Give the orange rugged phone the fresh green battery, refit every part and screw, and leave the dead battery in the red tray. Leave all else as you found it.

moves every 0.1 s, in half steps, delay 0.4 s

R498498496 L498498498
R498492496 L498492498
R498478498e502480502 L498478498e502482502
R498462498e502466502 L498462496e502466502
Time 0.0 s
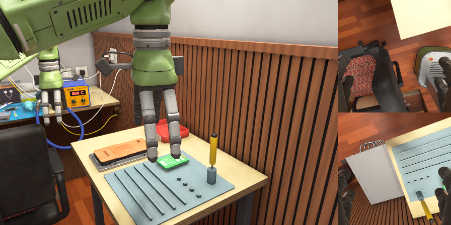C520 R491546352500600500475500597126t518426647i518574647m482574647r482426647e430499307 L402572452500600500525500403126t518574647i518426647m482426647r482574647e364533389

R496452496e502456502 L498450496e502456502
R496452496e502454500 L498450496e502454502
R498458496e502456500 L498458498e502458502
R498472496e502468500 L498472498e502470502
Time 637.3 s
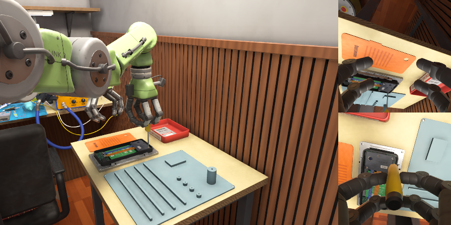C520 R479573426500600500577500437011t519486630i518513631m482506630r482494630e459516351 L443581466534590474561500579060t518538638i518462639m482461639r482538639e396536411

hold
hold
hold
hold
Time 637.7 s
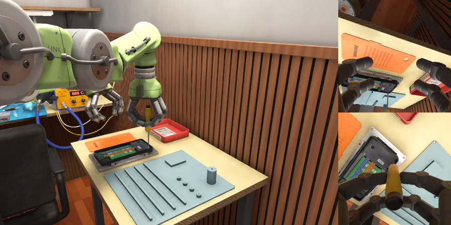C520 R482572425500600500597500475011t519486630i518513631m482506630r482494630e460513351 L443581466534590474561500579060t518538638i518462639m482461639r482538639e396536411

hold
R500502498
R500504498
R500504498
R498504496
R498504496
R500504496
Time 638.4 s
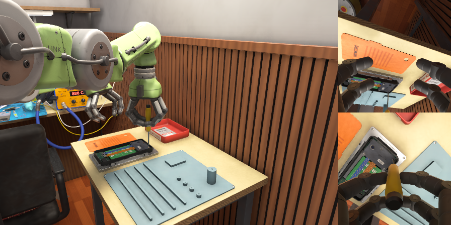C520 R482573426500600500597500475011t519486630i518513631m482506630r482494630e460513351 L443581466534590474561500579060t518538638i518462639m482461639r482538639e396536411

hold
hold
hold
R494500498500524500500
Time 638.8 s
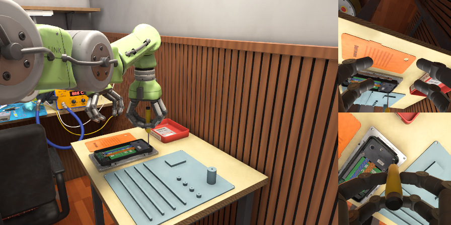C520 R481574425500600500597500475011t519486630i518513631m482506630r482494630e460514351 L443581466534590474561500579060t518538638i518462639m482461639r482538639e396536411

R488500500500554500500
R484500504500582500500
R482500508500602500500
R484500510500612500500
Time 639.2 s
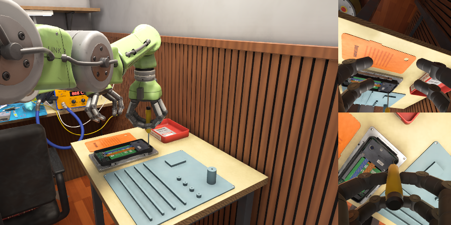C520 R482574425500600500596500473011t519486630i518513631m482506630r482494630e460514351 L443581466534590474561500579060t518538638i518462639m482461639r482538639e396536411

R488500512500614500500
R492500514500614500500
R496500516502614500500
R500500516502614500500
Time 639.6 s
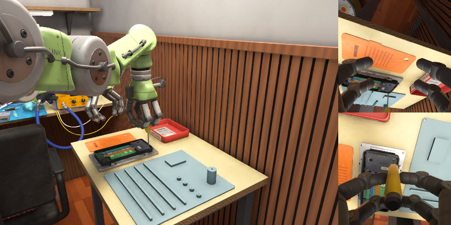C520 R478574427500600500561500421011t519486630i518513631m482506630r482494630e459516352 L443581466534590474561500579060t518538638i518462639m482461639r482538639e396536411

R502500516500610500500
R504500512500592500500
R506500508500568500500
R504496500502530500500
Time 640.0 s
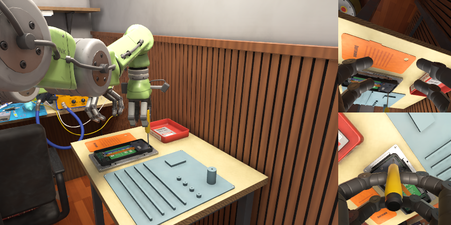C520 R477574431501600500472500404011t519486630i518513631m482506630r482494630e459517356 L443581466534590474561500579060t518538638i518462639m482461639r482538639e396536411

R500492496502496502500
R498486494
R498482496500490500500
R496488496500472498500
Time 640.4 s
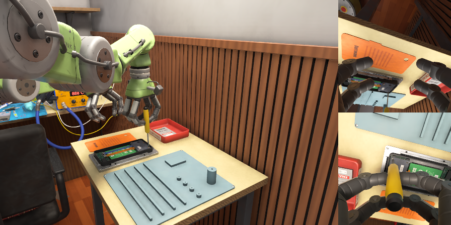C520 R478574434501600499430500428011t519486630i518513631m482506630r482494630e459516358 L443581466534590474561500579060t518538638i518462639m482461639r482538639e396536411

R492494494500444500500
R490498492500416500500
R490498492500394500500
R492498490500384500500
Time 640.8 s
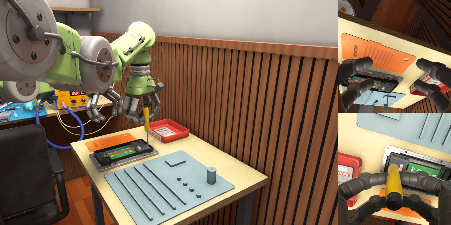C520 R477572433500600500436500423011t519486630i518513631m482506630r482494630e459516358 L443581466534590474561500579060t518538638i518462639m482461639r482538639e396536411

R496496490500382500500
R500498492500382500500
R504498496500382500500
R508498498500382500500
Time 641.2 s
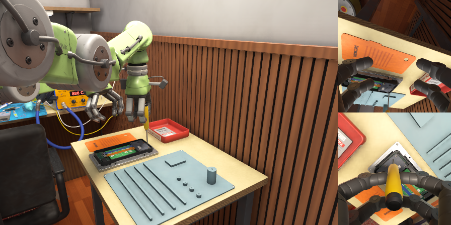C520 R476572432500600500496500400011t519486630i518513631m482506630r482494630e459515357 L443581466534590474561500579060t518538638i518462639m482461639r482538639e396536411

R510498502500386500500
R510498504500404500500
R508498504502428500500
R504498500502460500500
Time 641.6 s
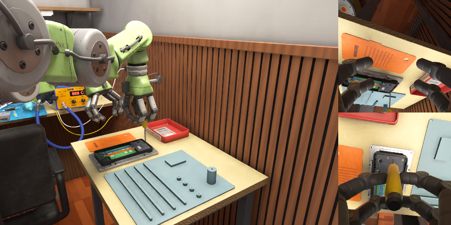C520 R476572432500600500574500433011t519486630i518513631m482506630r482494630e458513356 L443581466534590474561500579060t518538638i518462639m482461639r482538639e396536411

hold
hold
hold
R500498498500500500500
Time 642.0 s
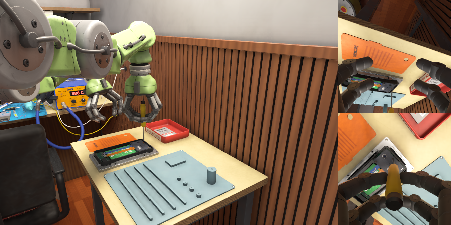C520 R478572433500600500599500490011t519486630i518513631m482506630r482494630e459510357 L443581466534590474561500579060t518538638i518462639m482461639r482538639e396536411

hold
hold
hold
R496502494500508500500
R496506494500514500500
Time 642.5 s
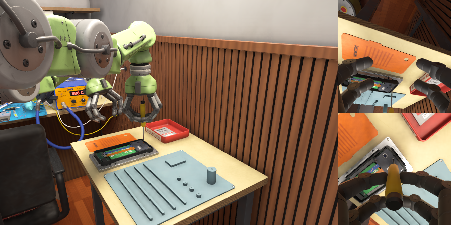C520 R478572433500600500600500492011t519486630i518513631m482506630r482494630e460509357 L443581466534590474561500579060t518538638i518462639m482461639r482538639e396536411

R496506494
R498504496
R500504496
R500504498
hold
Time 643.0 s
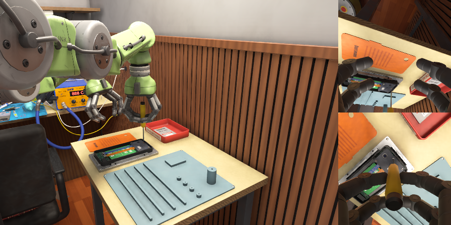C520 R477573433500600500599500486011t519486630i518513631m482506630r482494630e459510357 L443581466534590474561500579060t518538638i518462639m482461639r482538639e396536411

hold
hold
R500498496
R500492496
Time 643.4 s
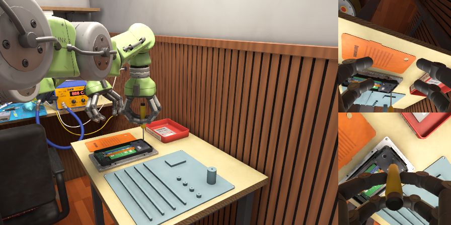C520 R477573433500600500599500486011t519486630i518513631m482506630r482494630e459510357 L443581466534590474561500579060t518538638i518462639m482461639r482538639e396536411

R500490496
R500490494
hold
R498496496
hold
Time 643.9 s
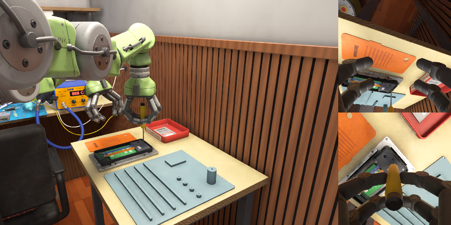C520 R477573433500600500599500486011t519486630i518513631m482506630r482494630e459510357 L443581466534590474561500579060t518538638i518462639m482461639r482538639e396536411

hold
hold
hold
hold
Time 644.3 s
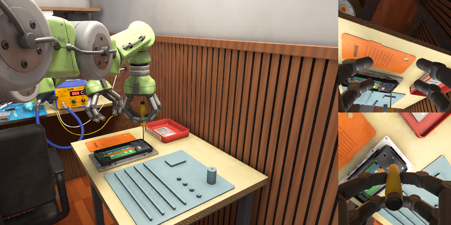C520 R477572432500600500599500486011t519486630i518513631m482506630r482494630e459510357 L443581466534590474561500579060t518538638i518462639m482461639r482538639e396536411

R500502498
R500504498
R500504498
R500504498
R500504498
R500504498
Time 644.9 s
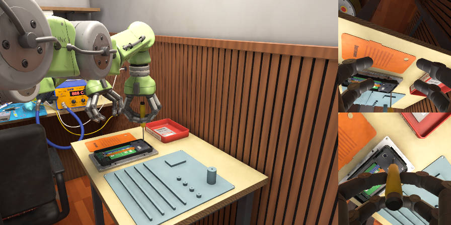C520 R477573433500600500599500486011t519486630i518513631m482506630r482494630e459510357 L443581466534590474561500579060t518538638i518462639m482461639r482538639e396536411

R500504496
hold
hold
hold
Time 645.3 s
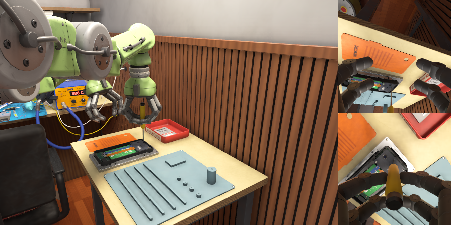C520 R477573433500600500599500486011t519486630i518513631m482506630r482494630e459510357 L443581466534590474561500579060t518538638i518462639m482461639r482538639e396536411

R500498496
R500492496
R500490496
R498490494
R498494494
hold
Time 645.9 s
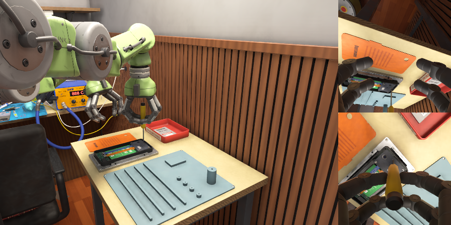C520 R477573433500600500599500486011t519486630i518513631m482506630r482494630e459510357 L443581466534590474561500579060t518538638i518462639m482461639r482538639e396536411

hold
hold
hold
hold
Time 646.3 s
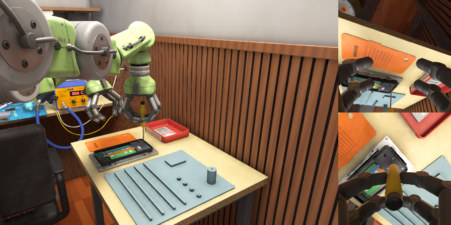C520 R477572432500600500599500486011t519486630i518513631m482506630r482494630e459510357 L443581466534590474561500579060t518538638i518462639m482461639r482538639e396536411

hold
R500500498
R500504498
R500506498
R500504498
R500502498
R500502496
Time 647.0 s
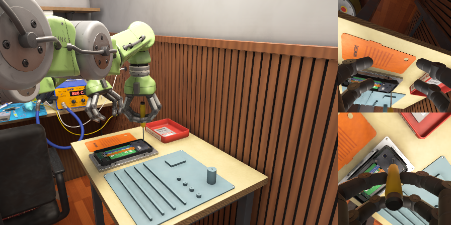C520 R477572433500600500599500486011t519486630i518513631m482506630r482494630e459510357 L443581466534590474561500579060t518538638i518462639m482461639r482538639e396536411

R500502496
hold
hold
R494500498500528502500
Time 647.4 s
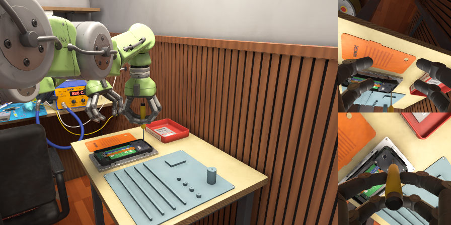C520 R477574433500600500599500486011t519486630i518513631m482506630r482494630e459510357 L443581466534590474561500579060t518538638i518462639m482461639r482538639e396536411

R488500500500558502500
R482500504500586500500
R480500505500606500500
R482500508500616500500
R486500512500618500500
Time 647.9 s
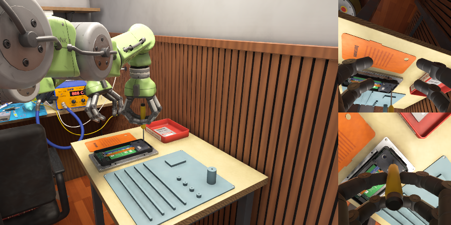C520 R477574433500600500598500479011t519486630i518513631m482506630r482494630e459511357 L443581466534590474561500579060t518538638i518462639m482461639r482538639e396536411

R490500516500618500500
R494500516500618500500
R500500516500618500500
R504500516500618500500
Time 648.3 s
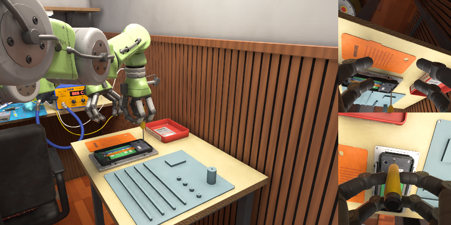C520 R473574434500600500559500419011t519486630i518513631m482506630r482494630e458513358 L443581466534590474561500579060t518538638i518462639m482461639r482538639e396536411

R506500516502618500500
R510500514502618500500
R514500510502618500500
R518500506500618500500
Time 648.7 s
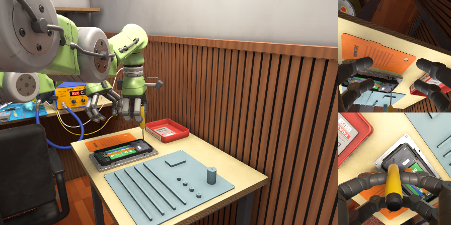C520 R472574439500600500466500406011t519486630i518513631m482506630r482494630e458512364 L443581466534590474561500579060t518538638i518462639m482461639r482538639e396536411

R518500502500618500500
R520500499502618500500
R520500495502618500500
R518500488502618500500
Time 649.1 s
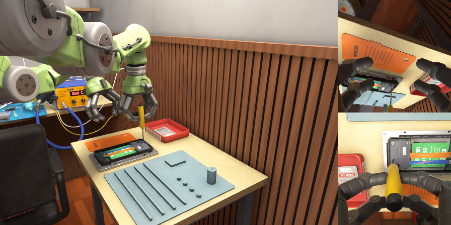C520 R474574442501600500411500455011t519486630i518513631m482506630r482494630e459510366 L443581466534590474561500579060t518538638i518462639m482461639r482538639e396536411

R516500484500618500500
R514500482500618500500
R513500480500618500500
R507500478502614500500
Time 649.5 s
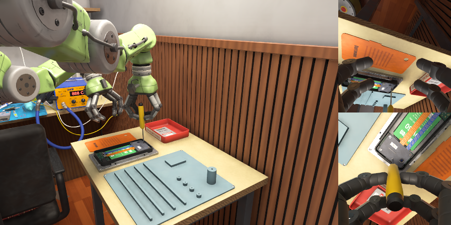C520 R478574443500600500408501539011t519486630i518513631m482506630r482494630e461509367 L443581466534590474561500579060t518538638i518462639m482461639r482538639e396536411

R503500480502596500500
R500500484500570500500
R500496492500530500500
R500494498500498500500
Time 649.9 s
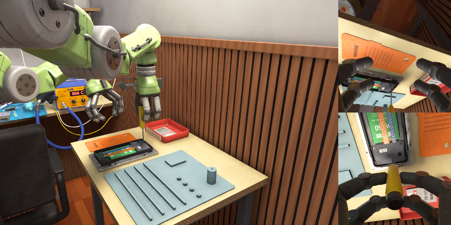C520 R482574440500600499470501595011t519486630i518513631m482506630r482494630e462512365 L443581466534590474561500579060t518538638i518462639m482461639r482538639e396536411

R500492500500488500500
R500492498500490500500
R498494500500472500500
R498496506500446500500
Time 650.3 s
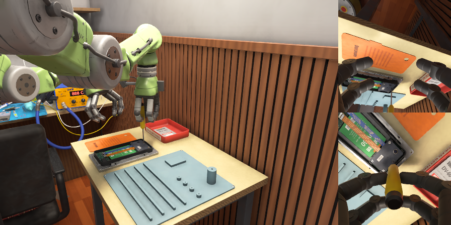C520 R482574438500600500521500598011t519486630i518513631m482506630r482494630e462516363 L443581466534590474561500579060t518538638i518462639m482461639r482538639e396536411

R494496512500418500500
R490496514500396500500
R486496514502388500500
R484496510502386500500
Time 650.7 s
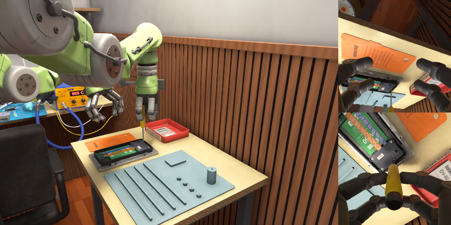C520 R482573438500600499502501600011t519486630i518513631m482506630r482494630e463514364 L443581466534590474561500579060t518538638i518462639m482461639r482538639e396536411

R482498506500384500500
R482496502500384500500
R480496497500384500500
R480498493500384500500
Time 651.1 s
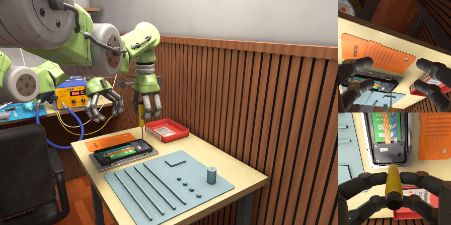C520 R480573442500600499442501581011t519486630i518513631m482506630r482494630e462511366 L443581466534590474561500579060t518538638i518462639m482461639r482538639e396536411

R480500487500386500500
R482498486500386500500
R484496482500384500500
R489496480500384502500
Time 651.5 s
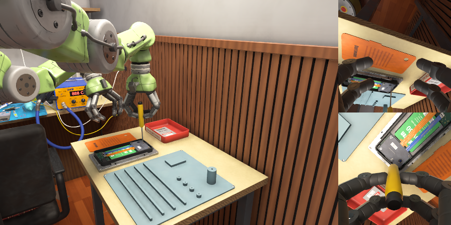C520 R476572443500600500401500510011t519486630i518513631m482506630r482494630e460509367 L443581466534590474561500579060t518538638i518462639m482461639r482538639e396536411

R493498476500386500500
R497498476500386500500
R501498476500384500500
R507498478500384500500e502492486 Le502500502
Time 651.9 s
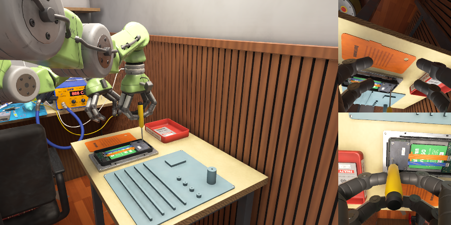C520 R473572441501600500427500432011t519486630i518513631m482506630r482494630e458511364 L443581466534590474561500579060t518538638i518462639m482461639r482538639e396536411

R511498478500384500500
R513498480500384500500
R516498484500384500500
R518498488500388500500
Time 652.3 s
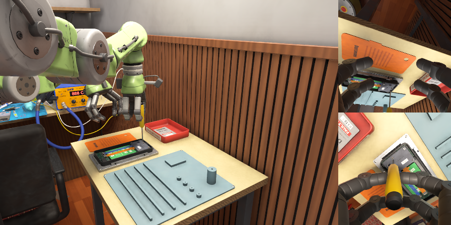C520 R472572437500600500502500400011t519486630i518513631m482506630r482494630e457513360 L443581466534590474561500579060t518538638i518462639m482461639r482538639e396536411

R516498492500406500500
R512498494500430500500
R506496496500460500500
hold
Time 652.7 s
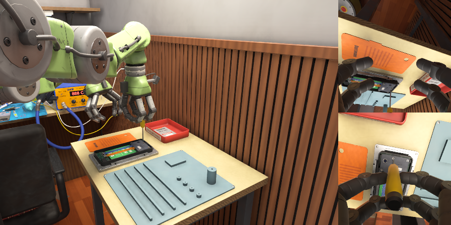C520 R475572433500600500577500436011t519486630i518513631m482506630r482494630e458512357 L443581466534590474561500579060t518538638i518462639m482461639r482538639e396536411

hold
hold
Ri501486492
Ri501486492
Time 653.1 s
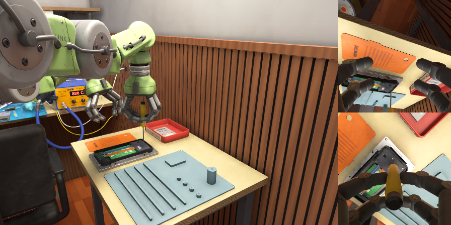C520 R477572433500600500599500484011t519486630i518513631m482506630r482494630e459510357 L443581466534590474561500579060t518538638i518462639m482461639r482538639e396536411

Ri501486492
Ri501486493
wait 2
R500502498i501486492
R502504500
R502504500
